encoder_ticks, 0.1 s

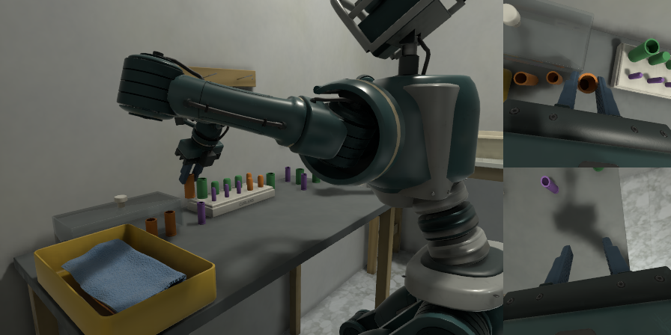R joints -4 91 26 128 -85 95 38, 352 -370 183, 25 0 -97, 1 -100 0, 47. L joints 117 55 -116 122 -112 66 72, 499 224 143, 57 0 -82, 1 -100 0, 27. Torso joints 288. Base. Camera -237 741 345, 68 -70 -20, -72 -69 -2
2000,3083,2342,3499,1084,3132,2476,47,3384,2679,730,3432,779,2800,2872,27,288,0,0,2048

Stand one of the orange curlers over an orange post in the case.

1999,3082,2341,3499,1083,3132,2476,47,3380,2633,739,3411,788,2805,2896,22,289,0,0,2048
